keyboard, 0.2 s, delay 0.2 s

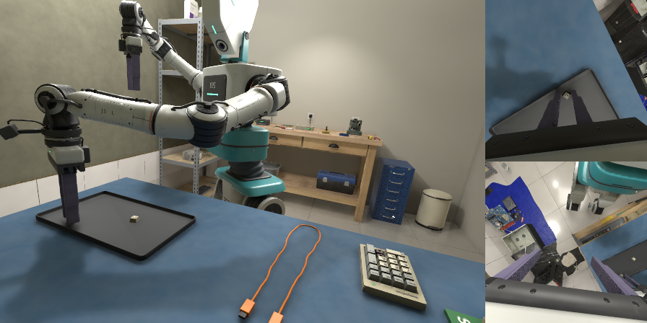R -416 -9 986, 0 100 0, 51 0 -86, 128. L -376 291 528, 0 100 0, -69 0 72, 28. Camera 316, 2 25 97, 100 -8 0

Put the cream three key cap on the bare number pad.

L> x26
